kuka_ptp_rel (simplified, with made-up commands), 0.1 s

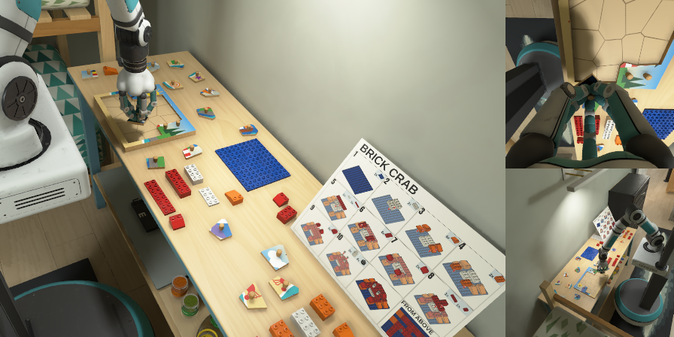R joints -41 34 119 -1 27 94, 399 292 102, 0 -1 -100, 61 -80 1, 8, tips 0 -10 147, 11 -3 147, 8 11 146, -8 10 147, -10 -3 147. Torso joints 715. Base. Camera 66 -612 792, 50 55 -67, 82 -55 16

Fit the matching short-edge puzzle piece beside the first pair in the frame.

PTP_REL {A1 -2.47, A2 2.05, A3 -4.31, A4 0.22, A5 2.41, A6 9.08}
GRIP(0.0)
